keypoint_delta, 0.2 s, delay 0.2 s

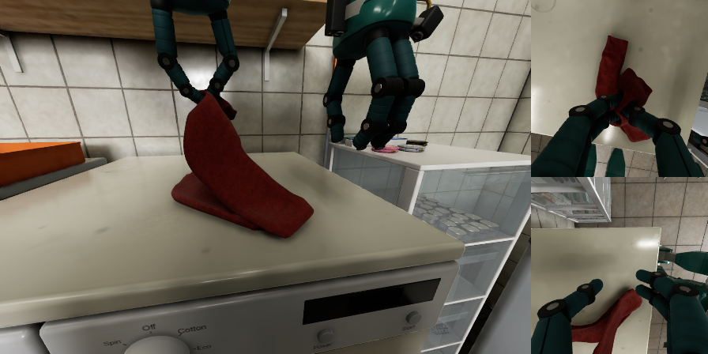R 110 16 230, 1 100 0, 20 0 -98, 45, tips 0 -32 146, 12 31 147, -12 30 146. L -88 -33 272, -4 97 24, 94 -5 34, 0, tips 0 9 145, 12 -3 147, -12 -3 146. Base. Head -10 18. Camera 120, 0 31 95, 100 0 0

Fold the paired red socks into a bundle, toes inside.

R500500500501500496499500504t500500500i500499500m500500500 L480496516501500499501500499t500474484i500524486m500519489
